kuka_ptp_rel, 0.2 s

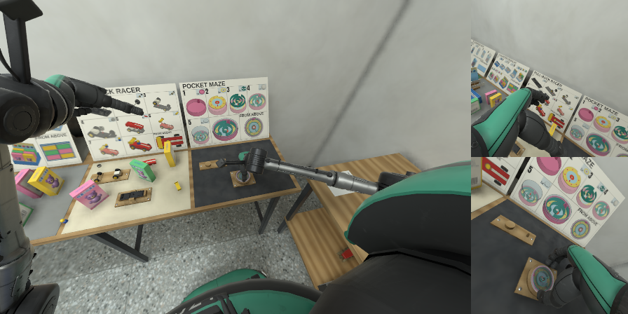R joints 28 52 -51 113 14 -72 73, 467 -226 805, 1 0 -100, 95 -31 1, 52, tips 15 12 125, 24 79 125, 7 79 125, -10 41 66, -21 39 59. L joints 38 15 -23 134 6 -99 88, 498 78 1162, 52 -59 -62, -78 -62 -6, 96, tips 15 12 123, 21 -106 124, 4 -106 125, -13 -107 122, -28 -104 102. Torso joints 293. Camera 108 -31 1347, 61 -27 -74, -38 -93 3

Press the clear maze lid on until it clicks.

R: PTP_REL {A1 -0.03, A2 0.19, A3 0.12, A4 0.35, A5 0.13, A6 -0.19, A7 0.01}
R: GRIP(32.7)
R: SET_thumb({thumb_x 0.3, thumb_y 4.6, thumb_z 0.1})
R: SET_index({index_x 0.0, index_y -5.2, index_z 0.1})
R: SET_middle({middle_x 0.0, middle_y -5.2, middle_z 0.1})
